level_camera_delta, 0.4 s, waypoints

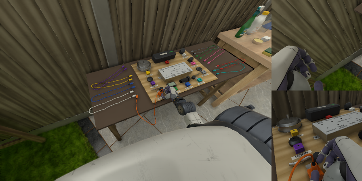R 188 628 419, -59 70 39, 39 -17 90, 7, tips 18 31 106, 18 63 108, 6 43 73, -10 41 63, -22 40 57. L -563 337 66, 0 100 0, 37 0 -93, 10, tips 17 -29 107, 18 -65 108, 6 -43 74, -10 -40 66, -21 -40 59. Base. Head -22 55. Camera 1474, 0 82 57, 100 0 0

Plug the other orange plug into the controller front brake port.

R515439483502493489501t500500500i500500500m500500502r500500503l500500501 L500500500500500500501t500500500i499500500m500500500r500500500l500500500
